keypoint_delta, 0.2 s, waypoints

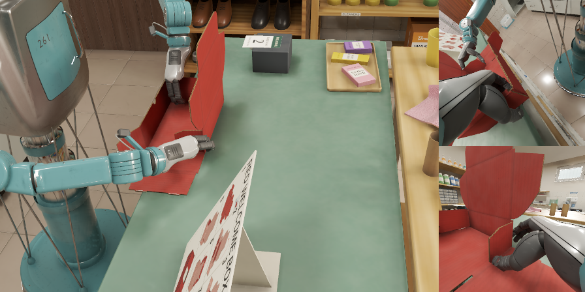R -128 810 1018, 17 68 71, 94 -32 8, 59, tips 27 13 124, 21 88 125, 5 85 125. L -173 805 1276, 9 98 18, 16 -19 97, 35, tips 15 -24 124, 22 -76 127, 4 -72 126. Base. Camera 1690, -5 62 78, 100 7 0

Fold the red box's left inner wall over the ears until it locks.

R500506501495504496503500498t489495500i500498500m500500500 L505499506492506482494499499t500497500i500511498m500501499 B500500500
